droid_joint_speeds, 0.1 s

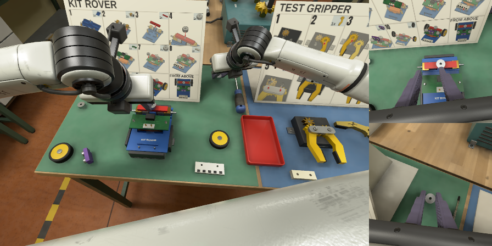R joints 63 47 -70 98 -136 69 53, 619 -244 36, 58 0 -81, 0 -100 0, 24. L joints 85 28 -85 120 -119 89 80, 460 49 106, 44 -8 -89, -18 -98 0, 43. Torso joints 365. Base. Head -11 56. Camera 139 -15 470, 55 -11 -83, -20 -98 0

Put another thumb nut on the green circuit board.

[-0.05, 0.26, 0.06, 1.01, 0.04, 0.31, 0.20, 1.00, -0.03, 0.27, 0.15, -0.74, 0.49, 0.10, -0.28, 0.67, 0.000, 0.000, 0.000, 0.00, 0.00, 0.00]
